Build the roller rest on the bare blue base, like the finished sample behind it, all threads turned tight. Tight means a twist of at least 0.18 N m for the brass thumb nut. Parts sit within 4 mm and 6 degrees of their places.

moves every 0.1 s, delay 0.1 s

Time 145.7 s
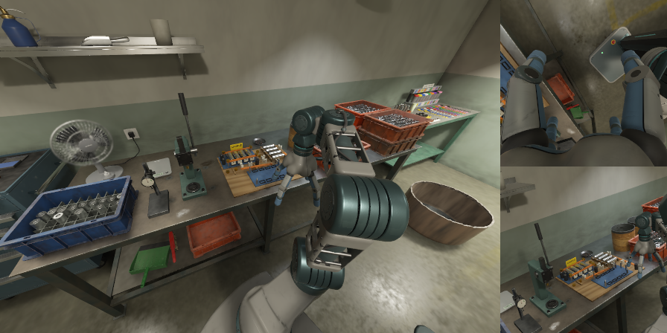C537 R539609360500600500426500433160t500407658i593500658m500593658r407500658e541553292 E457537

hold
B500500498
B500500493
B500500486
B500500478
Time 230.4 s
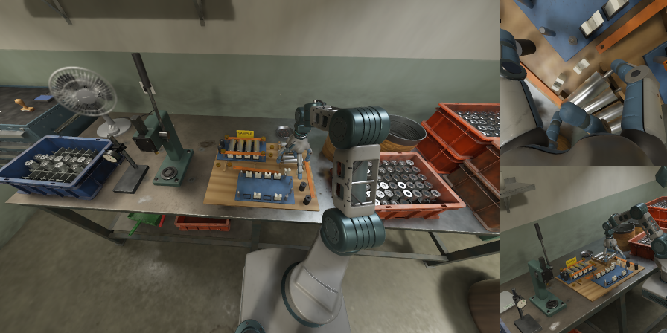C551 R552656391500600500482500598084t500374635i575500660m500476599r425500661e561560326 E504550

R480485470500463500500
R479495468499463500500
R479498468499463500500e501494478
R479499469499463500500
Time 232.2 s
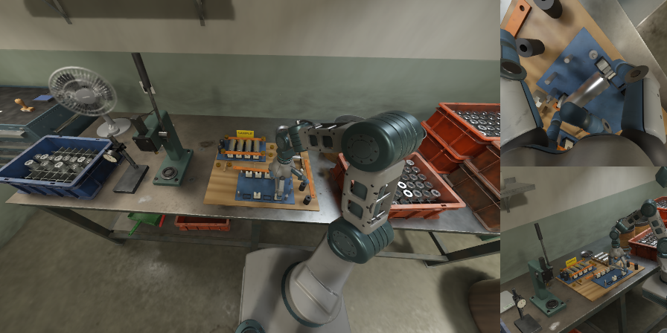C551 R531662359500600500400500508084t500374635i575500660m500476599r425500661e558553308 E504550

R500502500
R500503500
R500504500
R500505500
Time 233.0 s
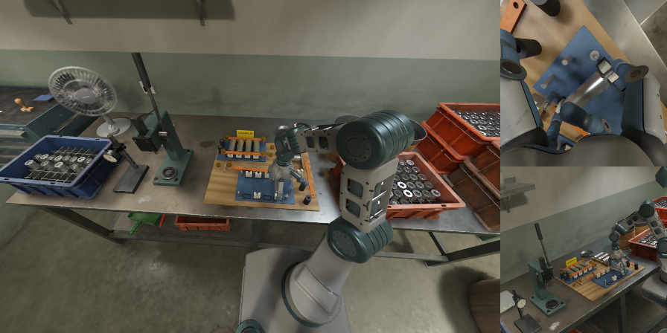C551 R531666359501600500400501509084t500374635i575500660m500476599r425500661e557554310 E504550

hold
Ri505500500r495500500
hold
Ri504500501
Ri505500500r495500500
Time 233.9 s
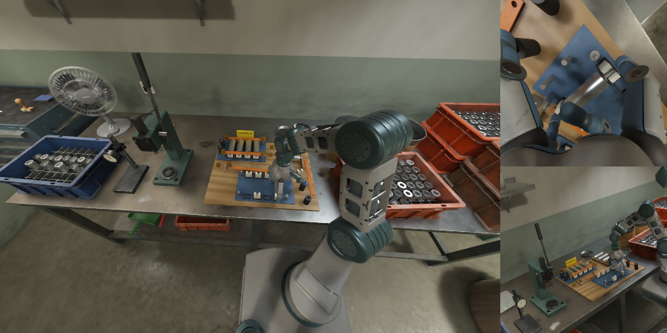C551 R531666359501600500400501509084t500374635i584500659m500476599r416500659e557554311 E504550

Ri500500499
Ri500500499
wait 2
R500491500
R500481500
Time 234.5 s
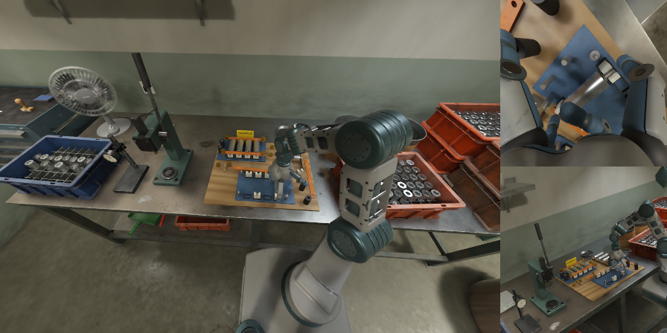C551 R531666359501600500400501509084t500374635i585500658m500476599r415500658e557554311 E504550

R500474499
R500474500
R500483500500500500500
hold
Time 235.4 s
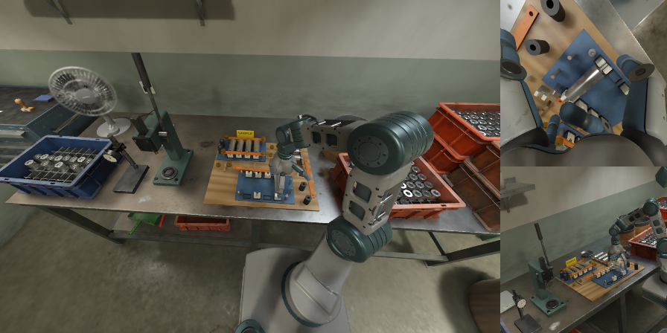C551 R531655359501600501400500509084t500374635i582500658m500476599r417500658e559551305 E504550

Ri480500502r520500502
Ri480500501r520500501
Ri480500500r520500500
Ri481500499r519500499
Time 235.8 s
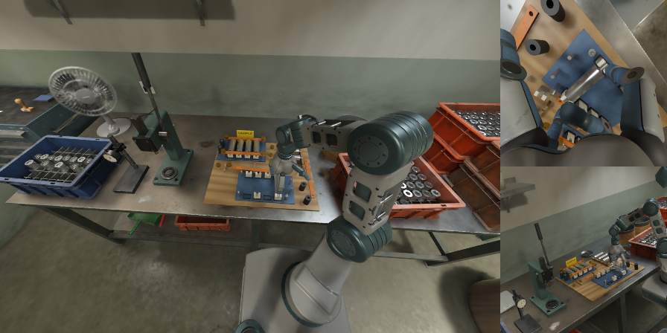C551 R531655359501600501400500509084t500374635i557500661m500476599r442500661e559551305 E504550

Ri482500499r518500499
Ri484500498r516500498
Ri485500498r515500498
Ri486500498r514500498
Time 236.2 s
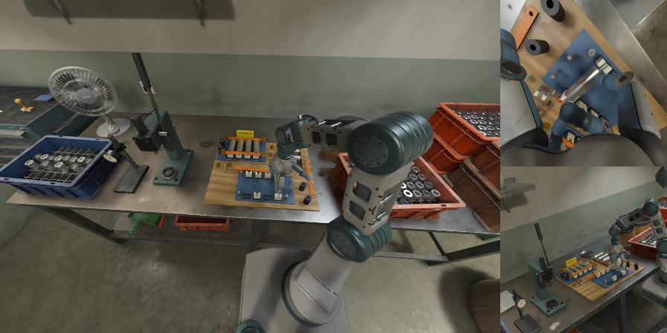C551 R531655359501600501400500509084t500374635i539500660m500476599r460500660e559551305 E504550

Ri487500498r513500498
R501499501
R504493505
R508488512500499500500
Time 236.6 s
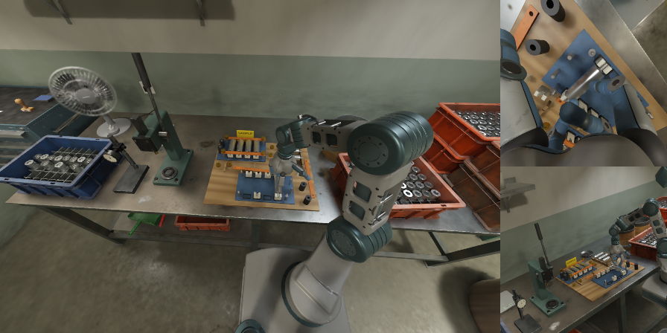C551 R532655360501600501400501509084t500374635i523500658m500476599r476500658e560551305 E504550

R516491524500496501500r501500500
R524498535500494501500
R529502541500494500500
R529505540500494500500
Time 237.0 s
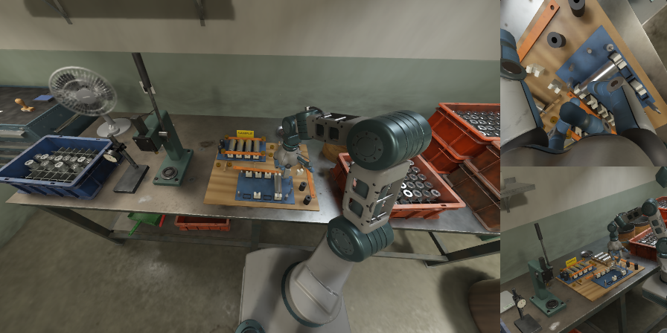C551 R538652369499600500400499504084t500374635i522500658m500476599r477500658e561553309 E504550

R520514529500495500500
R511522516501497500500
R504518506
R501508501
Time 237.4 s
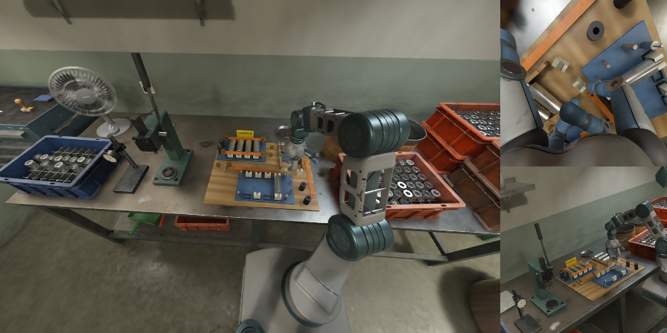C551 R547659381499600500400499497084t500374635i522500658m500476599r477500658e562558320 E504550

R500502500
R499501500
hold
hold
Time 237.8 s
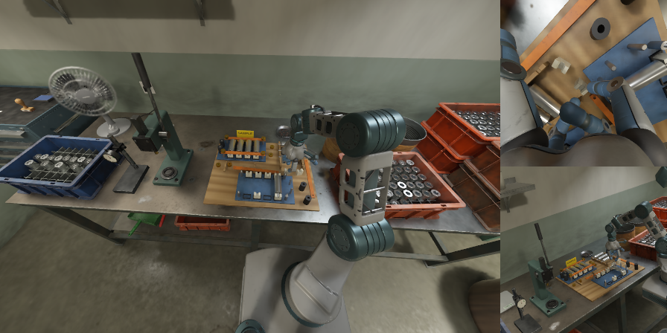C551 R547660382499600500400499497084t500374635i522500658m500476599r477500658e562558321 E504550

R500500500
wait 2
R500510504499500500500
R500520507
R500523506
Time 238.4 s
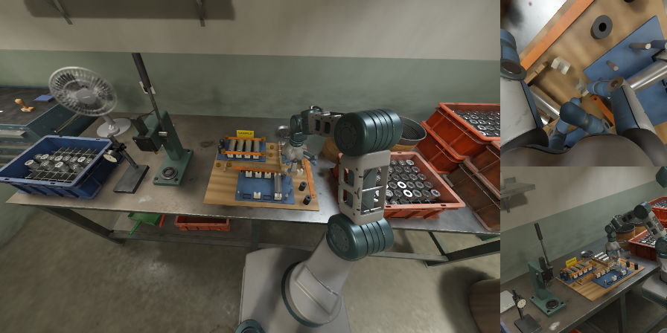C550 R547663383499600500400499497084t500374635i522500658m500476599r478500658e561559322 E504550

R500518502
R501510499
R500503500
R500500500
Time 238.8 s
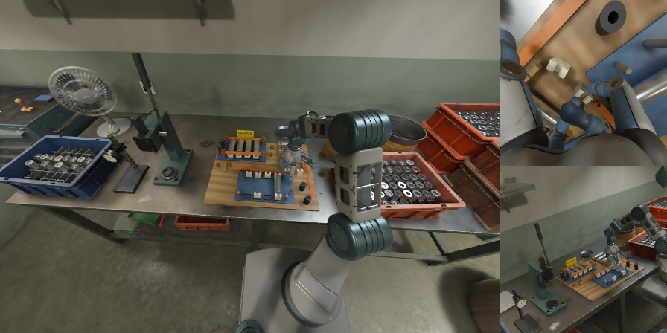C551 R547669384499600499400499497084t500374635i522500658m500476599r478500658e560562326 E504550

hold
Ri492500500r508500500
Ri487500497r513500497
Ri487500496r513500496
Ri485500494r515500494
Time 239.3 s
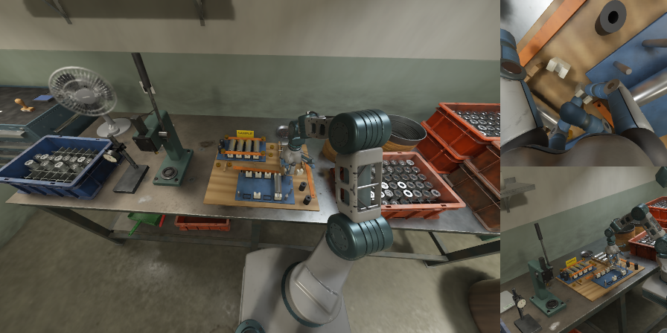C551 R547669384499600500400499497084t500374635i515500657m500476599r485500657e560562326 E504550

Ri484500491r516500492
Ri484500491r516500491
hold
hold
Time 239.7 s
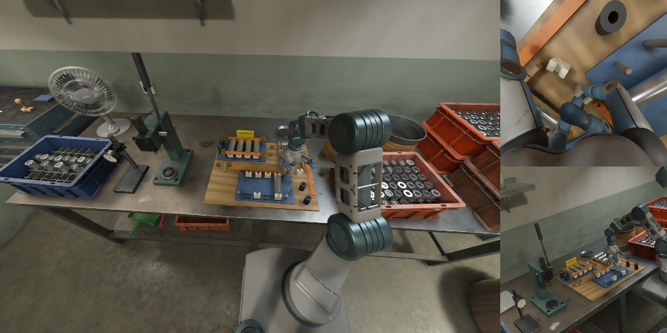C551 R547669384499600500400499497084t500374635i513500657m500476599r486500657e560562326 E504550

hold
hold
R500488500e503499495
R499474499
R496461494
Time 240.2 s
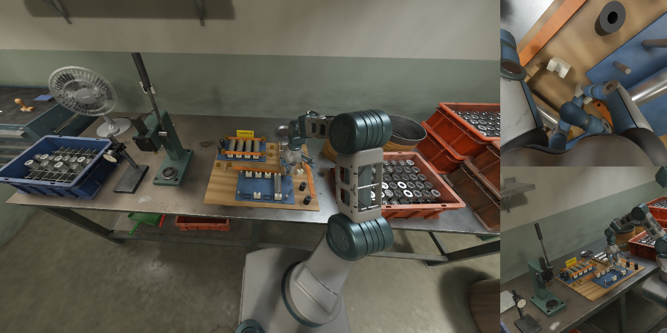C551 R547667384499600500400499497084t500374635i513500657m500476599r486500657e561562325 E504550

R491457488500502500500
R481466475
R473480463499503500500
R468492457499503499500
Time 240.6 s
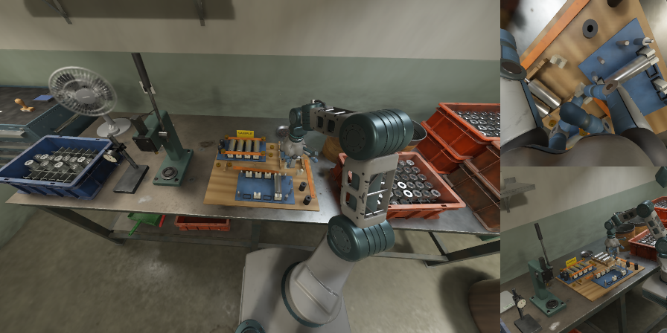C551 R541651376499600500400499499084t500374635i513500657m500476599r486500657e561554312 E504550

R467498456499503499500
R467500455499503500500
R467502456500504501500
R470513460
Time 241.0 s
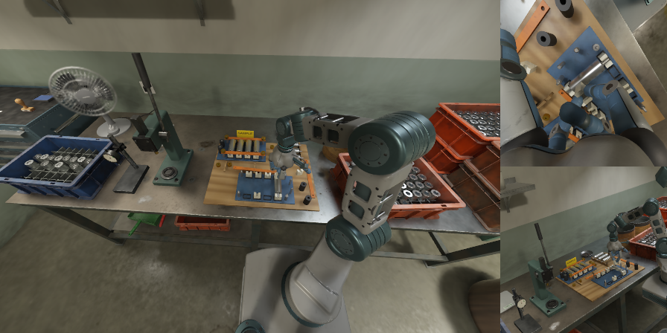C551 R528649357500600500400500504084t500374635i513500657m500476599r486500657e560550301 E504550

R475524466499502500500
R485530479499502500500
R493529490
R498519497
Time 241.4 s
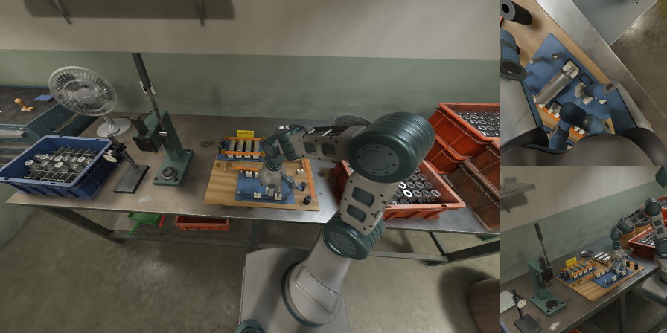C551 R519659345500600501400500508084t500374635i513500657m500476599r486500657e555550302 E504550

R499508499
R500502500
hold
R501501501
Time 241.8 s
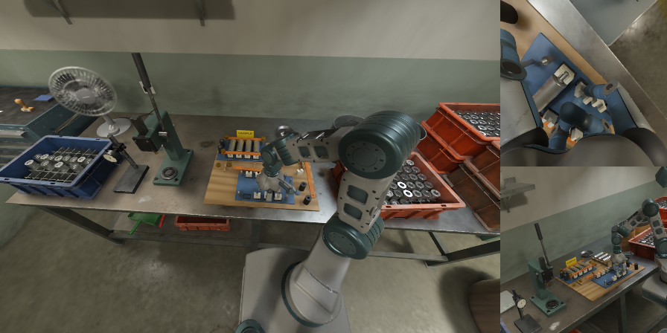C551 R518663345500600500400500508084t500374635i513500657m500476599r486500657e554551303 E504550

hold
R500500500
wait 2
R500501500
R500502499500501501500
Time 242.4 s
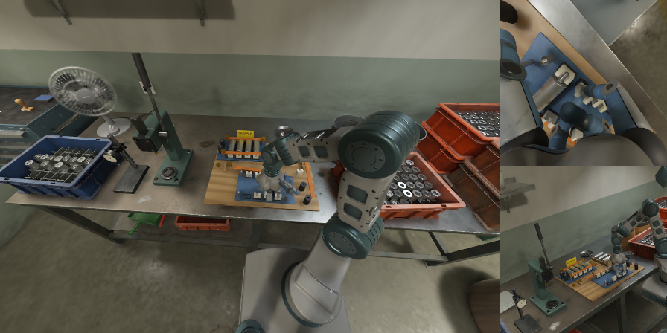C551 R518663345500600500400500508084t500374635i513500657m500476599r486500657e554551304 E504550

R500503499
R501503500
R500505500
R500506500
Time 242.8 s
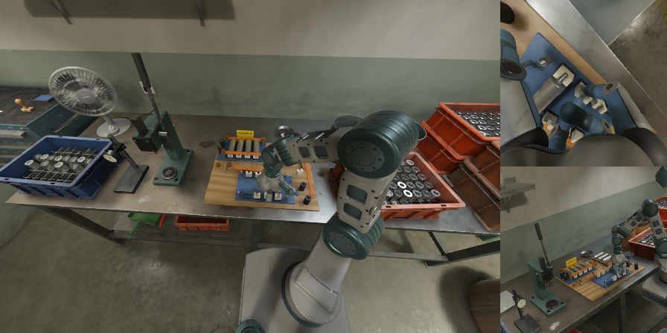C551 R518664345499600500400499509084t500374635i513500657m500476599r486500657e554551304 E504550

R500504500
R500502500
R500501500
hold
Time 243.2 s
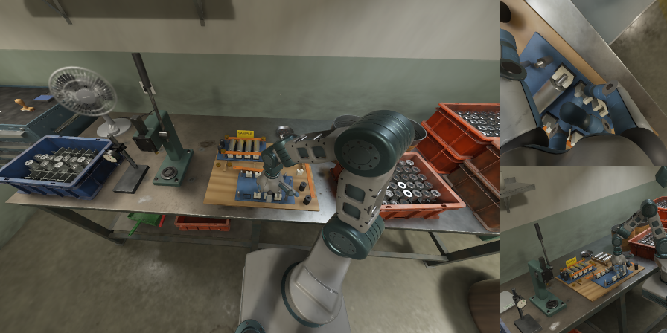C551 R518666345499600500400499509084t500374635i513500657m500476599r486500657e553551305 E504550

hold
Ri505500499r495500499
Ri508500500r492500500
Rr492500499
Ri508500499r492500499
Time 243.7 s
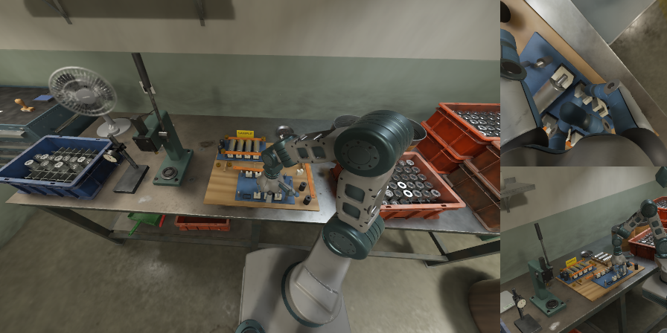C551 R518666345499600500400499509084t500374635i518500656m500476599r482500656e553551305 E504550

Ri505500501r496500501
Ri502500501r499500501
Rr501500502
Ri499500501
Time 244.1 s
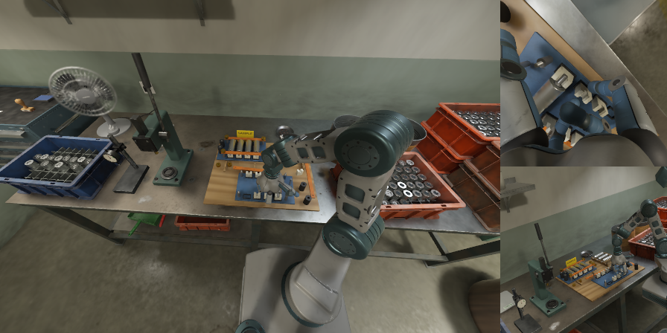C551 R518666345499600500400499509084t500374635i523500657m500476599r477500657e553551305 E504550

Ri499500500
Ri499500500
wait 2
R502487501500506500500
R504475504500513501500
R511473510500522501500
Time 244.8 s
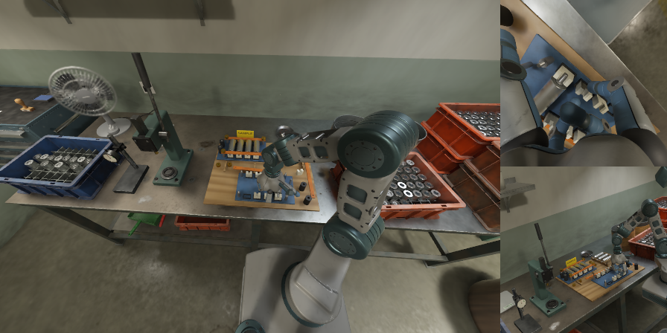C551 R519661346499600501402499518084t500374635i522500657m500476599r478500658e556550302 E504550

R518480515499529501500
R521489519499533501500
R521496518499534501500
R520499518499534501500
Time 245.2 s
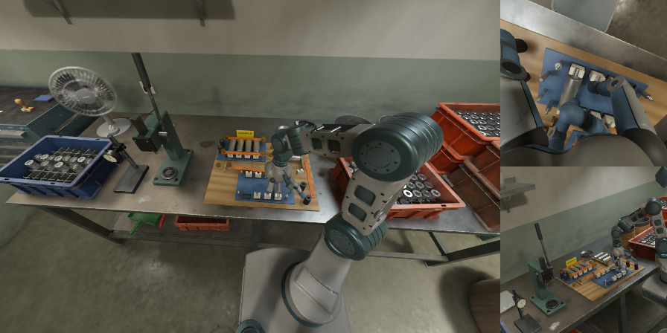C551 R526656352497600500416498555084t500374635i522500657m500476599r478500658e559550301 E504550

R519500517499534501500e507504507
R519500516499534501500
R518500515498533501500
R517500516498533501500
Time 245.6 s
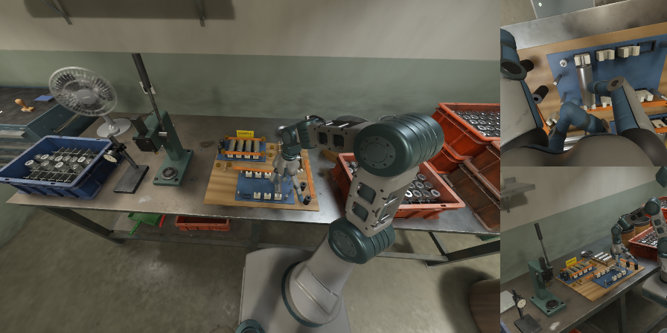C550 R535656360496600500459499591084t500374635i522500657m500476599r478500658e562551305 E504550

R517501516498533500500
R517500515499534500500
R516500515499534501500
R517500515498534501500
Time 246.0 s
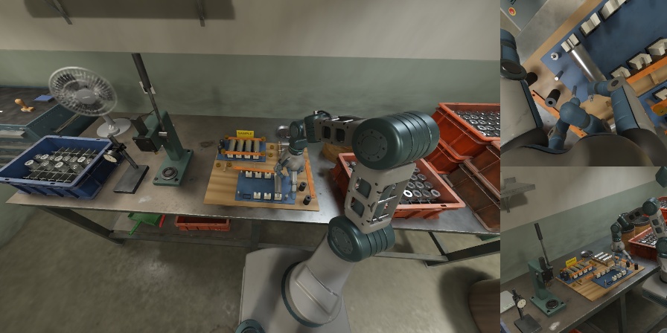C551 R542656366495600499508501600084t500374635i522500657m500476599r478500658e564552308 E504550

R518500515498533501500
R518500515498533500500
R518500516498534500500
R519500517498534501500
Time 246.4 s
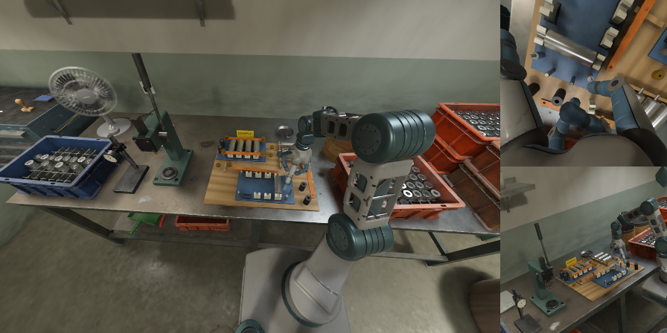C551 R550656373493600499555505583084t500374635i522500657m500476599r478500658e565553313 E504550

R520500517498533501500
R521500518497533500500
R522503520497533500500
R520512518498531500500e508511517
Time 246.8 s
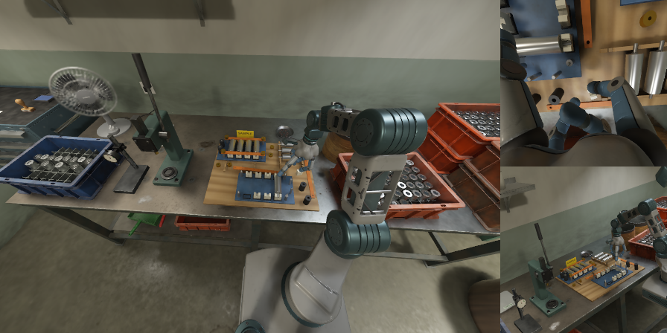C551 R558656380492600498585508552084t500374635i522500657m500476599r478500658e567555317 E504550

R516519514498527500500
R509515507499516500500
R502507503500506500500
R500502500
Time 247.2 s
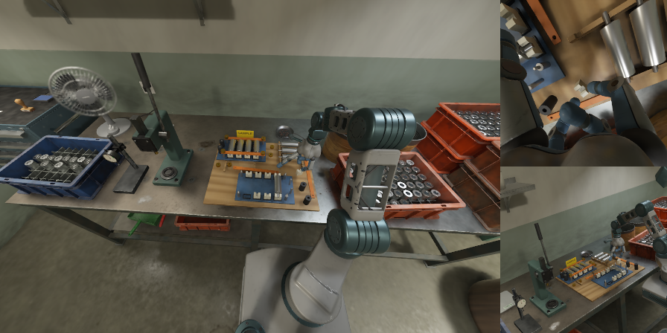C551 R563662384491600498597509522084t500374635i522500657m500476599r478500658e570559324 E504550

hold
R500501500
hold
hold
hold
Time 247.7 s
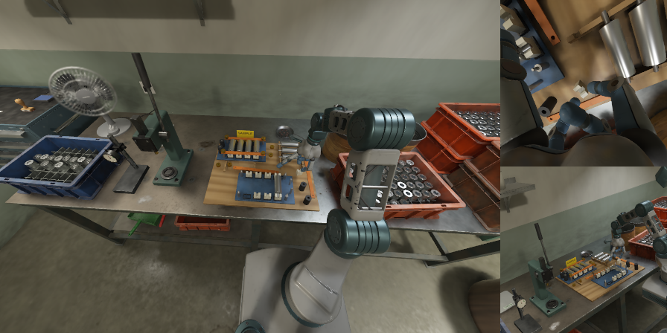C551 R563662385491600498597509522084t500374635i522500657m500476599r478500658e570559324 E504550

R500508496
R500515492
R500516494
R500513498
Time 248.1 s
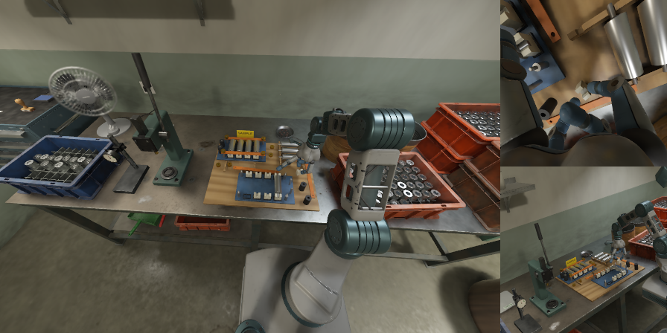C551 R563667382491600498597509522084t500374635i522500657m500476599r478500658e570560325 E504550

R500508499
R500503500
hold
hold
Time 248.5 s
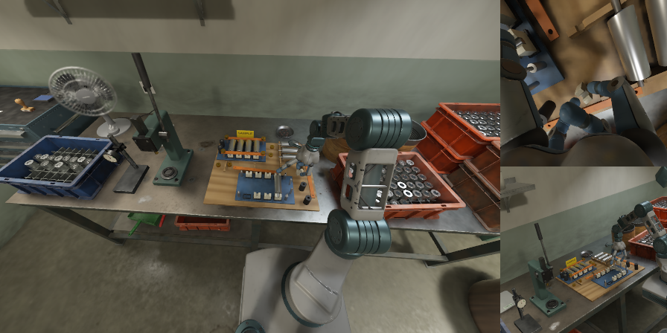C551 R563669382491600498597509522084t500374635i522500657m500476599r478500658e570560326 E504550

Ri488500497r512500497
hold
Ri488500497r512500497
Ri488500496r513500495
Ri487500495r514500494
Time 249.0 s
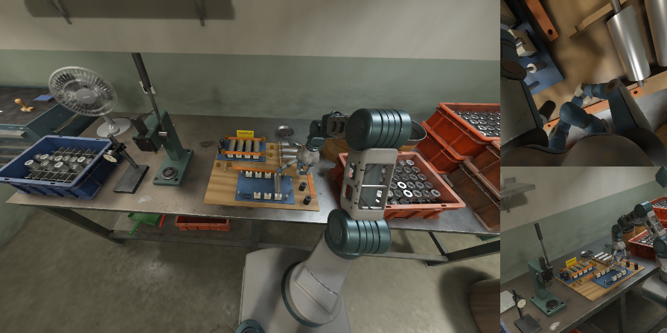C551 R563669382491600499597509522084t500374635i515500656m500476599r485500656e570560326 E504550

Ri487500494
Ri487500494
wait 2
R500488500
R498473499
R492460496500501500500
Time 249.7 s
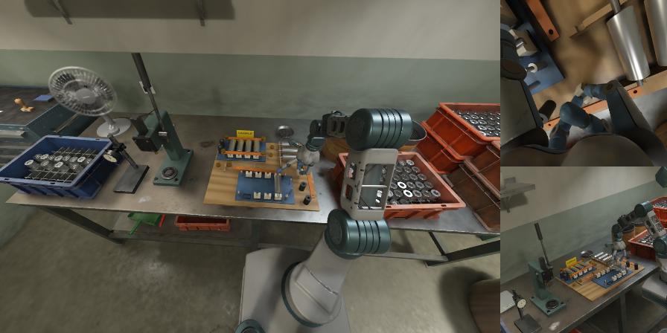C551 R563667382491600498597509522084t500374635i514500657m500476599r486500657e570560325 E504550

R484456492500503500500
R470466484499505500500
R456482477499505500500
R449494474499505500500
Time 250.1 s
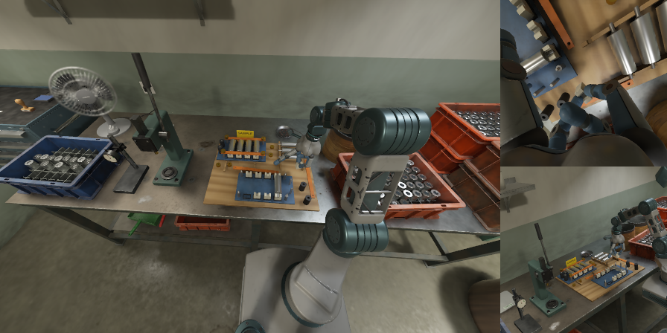C551 R556651379491600499598509518084t500374635i514500657m500476599r486500657e566553315 E504550

R448498474499506500500
R449500473500507500500
R448500473500507500500e487496487
R448500473499506500500
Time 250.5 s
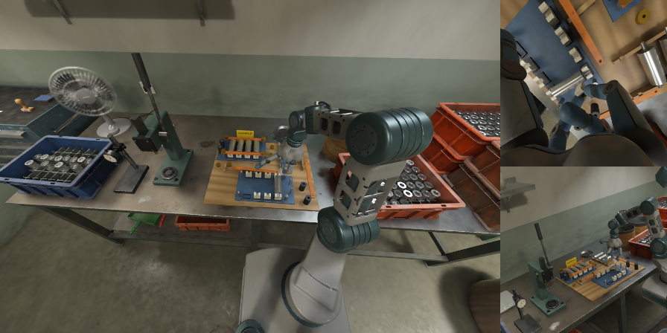C551 R532649366492600500599508508084t500374635i514500657m500476599r486500657e557549306 E504550

R449500473499506501500
R448500473500506501500
R448502473500506501500
R453511475499505500500
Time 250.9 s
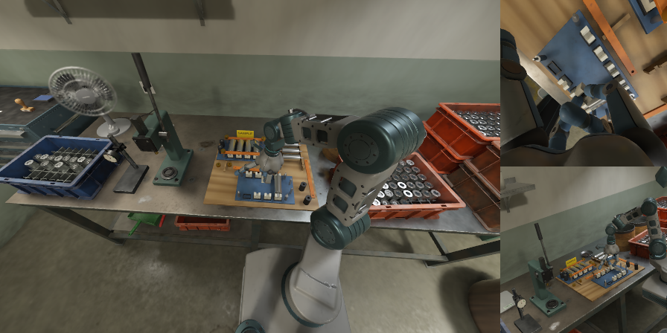C551 R512649356492600500600508500084t500374635i514500657m500476599r486500657e552549304 E504550

R460522480499505500500
R475529487
R489529494500502501500
R497520498
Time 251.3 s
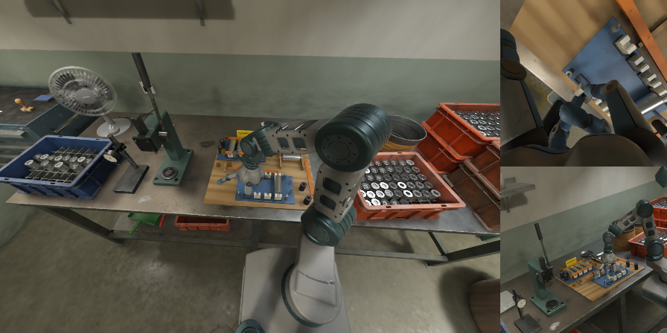C551 R496657347492600500599508493084t500374635i514500657m500476599r486500657e542549307 E504550

R499509500
R500503500
R501501500
hold
